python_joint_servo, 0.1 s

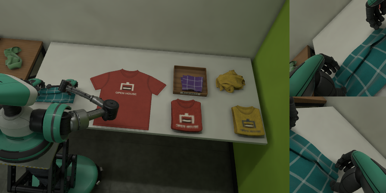R joints 61 47 -73 123 29 -78 66, 461 -80 837, 1 0 -100, 99 15 1, 37, tips 15 22 124, 21 73 125, 4 75 125, -12 75 122, -28 77 110. L joints 45 54 -59 130 27 -77 60, 439 123 837, 1 0 -100, -99 14 -1, 48, tips 15 -15 124, 21 -79 125, 4 -78 125, -13 -79 121, -27 -81 109. Torso joints 231. Base. Camera -512 -664 2262, 57 4 -82, 10 -99 2
right.servo_j([1.059, 0.815, -1.270, 2.154, 0.514, -1.357, 1.144])
right.gripper.move(0.037)
right.move_thumb(0.015, 0.022, 0.124)
right.move_index(0.021, 0.073, 0.125)
right.move_middle(0.004, 0.075, 0.125)
right.move_ring(-0.012, 0.075, 0.122)
right.move_little(-0.028, 0.077, 0.110)
left.servo_j([0.789, 0.938, -1.021, 2.277, 0.467, -1.350, 1.042])
left.gripper.move(0.048)
left.move_thumb(0.015, -0.015, 0.124)
left.move_index(0.021, -0.079, 0.125)
left.move_middle(0.004, -0.078, 0.125)
left.move_ring(-0.013, -0.079, 0.121)
left.move_little(-0.027, -0.081, 0.109)
torso.move(0.231)
base.move(0.000, 0.000, 0.000)

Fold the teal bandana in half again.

right.servo_j([1.047, 0.808, -1.279, 2.147, 0.493, -1.352, 1.155])
right.gripper.move(0.039)
right.move_thumb(0.015, 0.020, 0.124)
right.move_middle(0.004, 0.074, 0.125)
right.move_ring(-0.012, 0.076, 0.121)
right.move_little(-0.028, 0.078, 0.110)
left.servo_j([0.783, 0.910, -1.034, 2.263, 0.442, -1.363, 1.056])
left.move_middle(0.004, -0.079, 0.125)
